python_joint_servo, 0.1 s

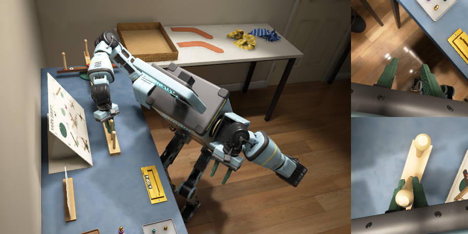R joints 21 133 26 126 139 -57 -46, 415 -230 88, 1 30 -95, 100 -7 -1, 13. L joints 159 77 -73 130 110 -109 56, 385 349 192, 34 0 -94, 0 -100 0, 44. Torso joints 226. Base. Camera 1159 576 1147, -65 -39 -65, -60 79 12
right.servo_j([0.359, 2.316, 0.451, 2.208, 2.431, -0.991, -0.807])
right.gripper.move(0.013)
left.servo_j([2.768, 1.350, -1.280, 2.262, 1.917, -1.904, 0.971])
left.gripper.move(0.044)
torso.move(0.226)
base.move(0.000, 0.000, 0.000)

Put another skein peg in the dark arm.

right.servo_j([0.449, 2.244, 0.460, 2.193, 2.445, -1.121, -0.807])
right.gripper.move(0.000)
left.servo_j([2.772, 1.347, -1.277, 2.260, 1.921, -1.908, 0.974])
torso.move(0.225)
